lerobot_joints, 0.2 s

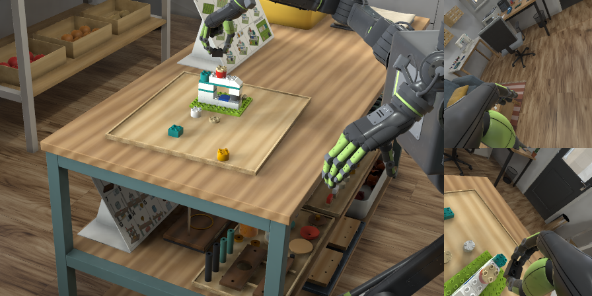R joints 122 92 -107 95 -99 70 -164, 437 -549 178, -1 0 -100, 98 -22 -1, 26, tips 15 26 124, 24 67 125, 6 66 125, -10 42 56, -22 42 51. L joints 15 100 22 124 97 -85 37, 357 354 294, 0 0 -100, -100 0 0, 96, tips 15 12 123, 21 -106 124, 4 -106 125, -13 -107 122, -28 -104 102. Torso joints 320. Base. Camera 817 1325 912, -19 -85 -49, -98 19 4
{"right_j1.pos": 122.4, "right_j2.pos": 91.9, "right_j3.pos": -107.2, "right_j4.pos": 94.8, "right_j5.pos": -99.5, "right_j6.pos": 70.0, "right_j7.pos": -163.8, "right_grip.pos": 27, "right_thumb_x.pos": 15.0, "right_thumb_y.pos": 25.9, "right_thumb_z.pos": 124.2, "right_index_x.pos": 24.0, "right_index_y.pos": 66.5, "right_index_z.pos": 125.2, "right_middle_x.pos": 5.6, "right_middle_y.pos": 66.5, "right_middle_z.pos": 125.1, "right_ring_x.pos": -10.1, "right_ring_y.pos": 42.2, "right_ring_z.pos": 56.1, "right_little_x.pos": -21.9, "right_little_y.pos": 41.7, "right_little_z.pos": 50.9, "left_j1.pos": 15.1, "left_j2.pos": 99.8, "left_j3.pos": 21.8, "left_j4.pos": 124.0, "left_j5.pos": 97.3, "left_j6.pos": -84.5, "left_j7.pos": 37.5, "left_grip.pos": 100, "left_thumb_x.pos": 15.0, "left_thumb_y.pos": 12.0, "left_thumb_z.pos": 123.1, "left_index_x.pos": 21.1, "left_index_y.pos": -105.6, "left_index_z.pos": 124.2, "left_middle_x.pos": 4.0, "left_middle_y.pos": -106.2, "left_middle_z.pos": 125.3, "left_ring_x.pos": -12.6, "left_ring_y.pos": -106.9, "left_ring_z.pos": 121.5, "left_little_x.pos": -28.2, "left_little_y.pos": -104.4, "left_little_z.pos": 102.2, "t1.pos": 320.1, "forward.pos": 0.0, "left.pos": 0.0, "turn_left.pos": 0.0}

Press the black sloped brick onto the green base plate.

{"right_j1.pos": 119.5, "right_j2.pos": 91.8, "right_j3.pos": -107.7, "right_j4.pos": 90.1, "right_j5.pos": -102.5, "right_j6.pos": 67.0, "right_j7.pos": -161.3, "right_grip.pos": 11, "right_thumb_x.pos": 18.1, "right_thumb_y.pos": 55.9, "right_thumb_z.pos": 113.3, "right_index_x.pos": 21.6, "right_index_y.pos": 52.6, "right_index_z.pos": 121.2, "right_middle_x.pos": 5.6, "right_middle_y.pos": 52.2, "right_middle_z.pos": 119.3, "right_ring_x.pos": -10.2, "right_ring_y.pos": 42.4, "right_ring_z.pos": 56.0, "right_little_x.pos": -21.1, "right_little_y.pos": 40.8, "right_little_z.pos": 51.5, "left_j1.pos": 15.0, "left_j2.pos": 99.8, "left_j3.pos": 21.8, "left_j4.pos": 124.0, "left_j5.pos": 97.3, "left_j6.pos": -84.5, "left_j7.pos": 37.5, "left_grip.pos": 100, "left_thumb_x.pos": 15.0, "left_thumb_y.pos": 12.0, "left_thumb_z.pos": 123.1, "left_index_x.pos": 21.1, "left_index_y.pos": -105.6, "left_index_z.pos": 124.2, "left_middle_x.pos": 4.0, "left_middle_y.pos": -106.2, "left_middle_z.pos": 125.3, "left_ring_x.pos": -12.6, "left_ring_y.pos": -106.9, "left_ring_z.pos": 121.5, "left_little_x.pos": -28.2, "left_little_y.pos": -104.3, "left_little_z.pos": 102.2, "t1.pos": 320.0, "forward.pos": 0.0, "left.pos": 0.0, "turn_left.pos": 0.0}
